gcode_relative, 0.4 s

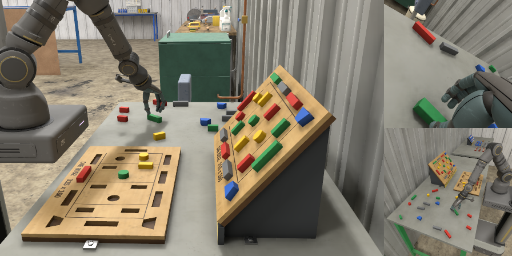R 371 327 41, 0 0 -100, 66 75 0, 32, tips 13 17 104, 18 62 105, 3 62 105. Base. Camera 564 -933 433, -4 94 -34, 100 4 -1

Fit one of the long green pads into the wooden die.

G91 G1 X0.0 Y0.1 Z-11.8 A0.0 B0.0 C0.0 S20.4
M100 (thumb) 0.1 2.8 0.0
M100 (index) 0.0 -4.7 0.0
M100 (middle) 0.0 -4.2 0.0
